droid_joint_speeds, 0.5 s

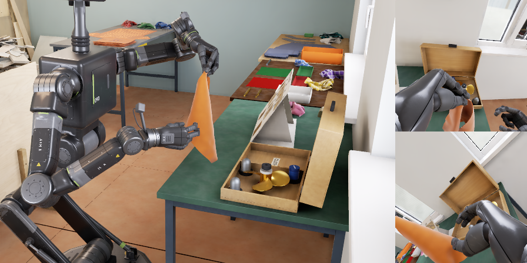R joints 9 37 -11 128 60 -34 74, 441 -101 1039, 17 98 -7, 99 -17 -1, 31, tips 15 23 124, 23 69 125, 6 69 125, -10 40 66, -22 39 60. L joints 97 47 -62 120 73 -74 99, 459 64 1192, 11 -67 -73, -99 -16 0, 0, tips 14 -43 126, 26 -49 125, 4 -52 126, -10 -43 56, -22 -42 51. Torso joints 284. Base. Camera 818 -1443 1556, -23 90 -36, 97 25 2

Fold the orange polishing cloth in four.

[0.52, -0.49, -0.15, 0.25, -0.95, -0.93, 0.64, 0.68, 0.000, -0.003, 0.001, 0.001, 0.004, 0.002, 0.000, 0.002, 0.002, -0.001, 0.000, 0.001, 0.001, 0.000, -0.001, 0.09, -0.25, -0.12, -0.19, -0.24, -0.21, 0.25, 1.00, 0.000, 0.000, 0.000, 0.000, 0.000, 0.000, 0.000, 0.000, 0.000, 0.000, 0.000, 0.000, 0.000, 0.000, 0.000, 0.000, 0.000, 0.000, 0.000]
